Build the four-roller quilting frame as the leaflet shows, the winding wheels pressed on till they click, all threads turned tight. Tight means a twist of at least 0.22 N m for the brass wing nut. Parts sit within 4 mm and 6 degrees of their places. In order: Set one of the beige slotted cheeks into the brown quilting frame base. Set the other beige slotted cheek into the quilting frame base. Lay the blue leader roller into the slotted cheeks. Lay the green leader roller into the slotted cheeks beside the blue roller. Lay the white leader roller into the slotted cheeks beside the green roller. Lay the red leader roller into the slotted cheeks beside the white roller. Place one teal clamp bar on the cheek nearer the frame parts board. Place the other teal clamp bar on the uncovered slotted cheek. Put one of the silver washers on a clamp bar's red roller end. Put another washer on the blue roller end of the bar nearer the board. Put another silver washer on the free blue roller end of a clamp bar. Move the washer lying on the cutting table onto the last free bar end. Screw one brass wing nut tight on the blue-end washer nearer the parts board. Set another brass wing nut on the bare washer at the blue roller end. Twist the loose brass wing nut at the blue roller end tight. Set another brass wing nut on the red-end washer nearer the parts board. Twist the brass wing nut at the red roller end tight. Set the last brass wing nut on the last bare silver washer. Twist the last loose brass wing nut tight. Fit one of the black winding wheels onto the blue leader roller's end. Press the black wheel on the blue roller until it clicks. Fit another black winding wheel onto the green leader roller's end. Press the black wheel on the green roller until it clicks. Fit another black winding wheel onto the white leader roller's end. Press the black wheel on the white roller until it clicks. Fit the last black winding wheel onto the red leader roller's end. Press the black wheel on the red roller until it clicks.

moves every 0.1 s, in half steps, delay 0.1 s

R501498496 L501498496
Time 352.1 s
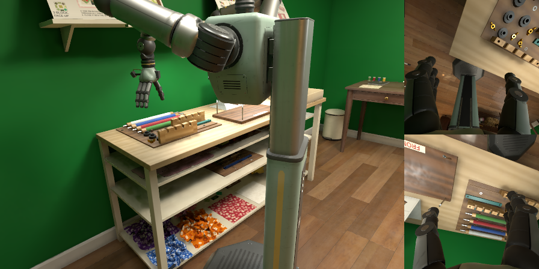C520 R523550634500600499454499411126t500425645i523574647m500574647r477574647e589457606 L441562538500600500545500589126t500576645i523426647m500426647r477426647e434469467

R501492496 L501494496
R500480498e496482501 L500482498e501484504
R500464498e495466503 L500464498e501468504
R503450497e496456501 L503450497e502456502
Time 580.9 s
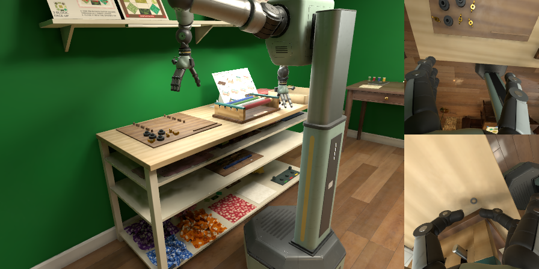C520 R640619713500600500523500403026t500478629i523602629m500521631r477603629e691497688 L479553576500600500574500567126t500576645i523426647m500426647r477426647e484463506

hold
R501498496
R503500495
R504504493500500498500
R506506493
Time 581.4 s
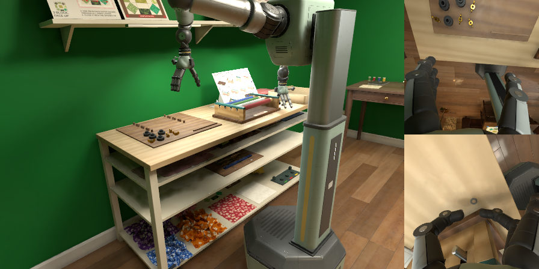C520 R640619713500600500523500403026t500478629i523602629m500521631r477603629e691497688 L479553576500600500574500567126t500576645i523426647m500426647r477426647e484463506

R506506493
R503508495
R501510496
R500510498
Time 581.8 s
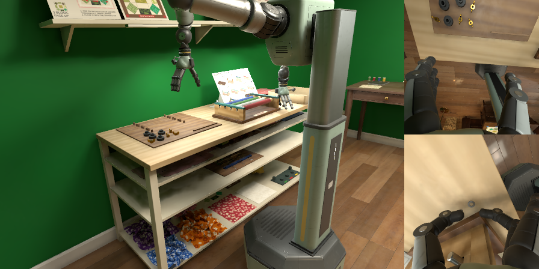C520 R640621712501600500523500403026t500478629i523602629m500521631r477603629e690498688 L479553576500600500574500567126t500576645i523426647m500426647r477426647e484463506

R502510498
R502510498
R500510498
R500510498
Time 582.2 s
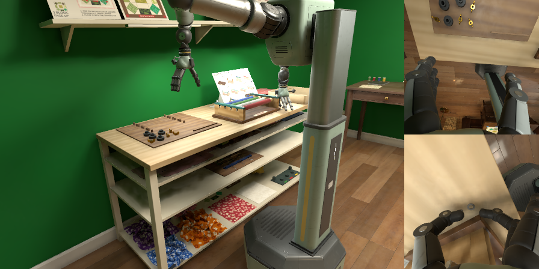C520 R641624712501600500523500403026t500478629i523602629m500521631r477603629e689499689 L479553576500600500574500567126t500576645i523426647m500426647r477426647e484463506

R500510498
R502510498
R502510498
R500510498
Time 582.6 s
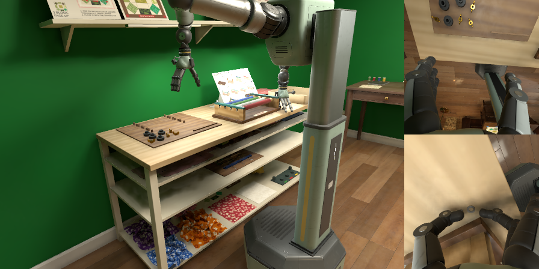C520 R641626712501600500523500403026t500478629i523602629m500521631r477603629e688500689 L479553576500600500574500567126t500576645i523426647m500426647r477426647e484463506

R500510498
R500498498
R500496498
hold
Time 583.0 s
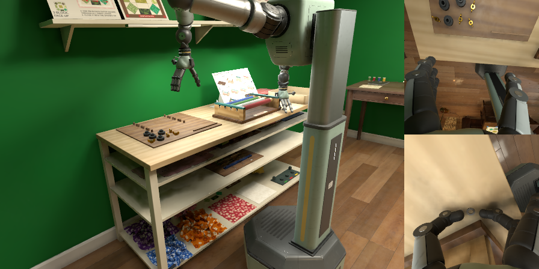C520 R641627712501600500523500403025t500478628i523602629m500521630r477603629e688501689 L479553576500600500574500567126t500576645i523426647m500426647r477426647e484463506

hold
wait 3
R500502500
Rt500502500m500498500
Rt500505500m500495500
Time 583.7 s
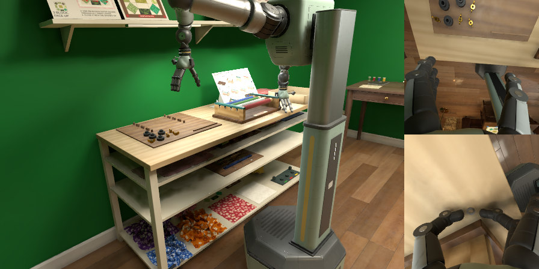C520 R641627712501600500523500403026t500478628i523602629m500521630r477603629e688501689 L479553576500600500574500567126t500576645i523426647m500426647r477426647e484463506

hold
Rm500496501
Rt500503501m500496501
Rm500496501
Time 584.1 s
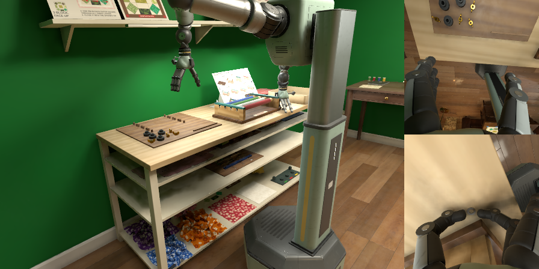C520 R640627712501600500523500403017t500482628i523602629m500517630r477603629e687501689 L479553576500600500574500567126t500576645i523426647m500426647r477426647e484463506

R502500498t500503500m500495500
R502500498t500504500m500495500
Rm500495500
Rt500499500m500500501
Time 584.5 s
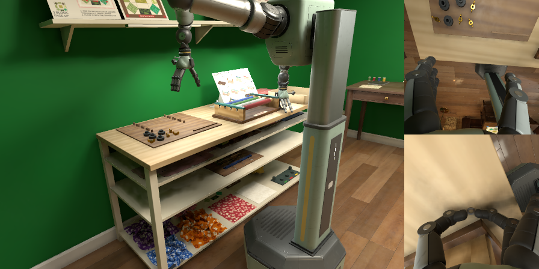C520 R641627712501600500523500403010t500484629i523602629m500512630r477603629e688501689 L479553576500600500574500567126t500576645i523426647m500426647r477426647e484463506

Rt500501499i500499501m500497498r500498502
Rt500502498i500495504m500495497r500494505
R500498498i500494505
Rt500503498i500494505m500494497r500494505
R500500500500500500500i500494505r500494505
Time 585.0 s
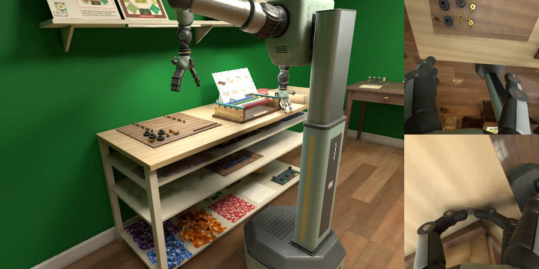C520 R641627712501600500523500403010t500484629i523599632m500512630r477600631e688500689 L479553576500600500574500567126t500576645i523426647m500426647r477426647e484463506

Ri500494505r500494505
Ri500494504
R500498498i500497502m500495498r500494505
R500496498r500493505
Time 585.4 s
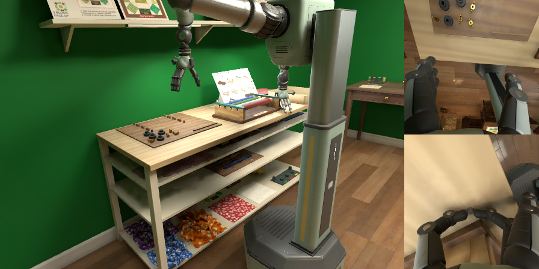C520 R641627712501600500523499403010t500484629i523592638m500511630r477599633e687501689 L479553576500600500574500567126t500576645i523426647m500426647r477426647e484463506

R502490500i500497502r500493505
R502480500
R500464498r500494504
R500442498r500494504
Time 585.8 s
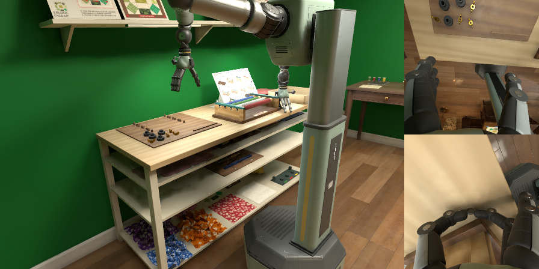C520 R641625712501600500523500403010t500484629i523589640m500511631r477593637e689500689 L479553576500600500574500567126t500576645i523426647m500426647r477426647e484463506

R500420498
R503404497
R499396496
R493402494498502500500
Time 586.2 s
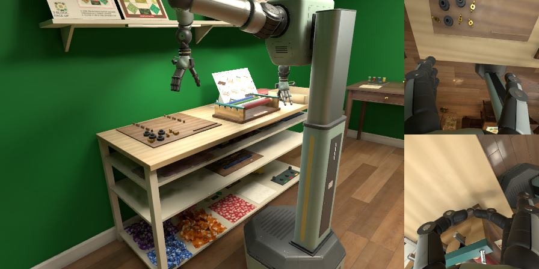C520 R641609712501600501523500403010t500484629i523588641m500511631r477587641e696494686 L479553576500600500574500567126t500576645i523426647m500426647r477426647e484463506

R484414490498504500500
R465436480500508500500
R453456473500512500500t500503499m500494497r500499501
R456478476498510500500
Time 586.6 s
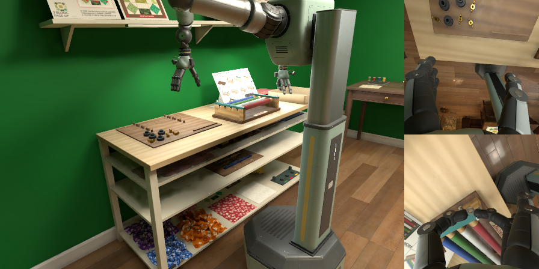C520 R637590710500600501520501402010t500484629i523588641m500511631r477587641e699489684 L479553576500600500574500567126t500576645i523426647m500426647r477426647e484463506

R465490482500508500500
R482502488500504500500r500502499
R497506495e490498506
R502504498t500504498m500495497r500504497e493494505
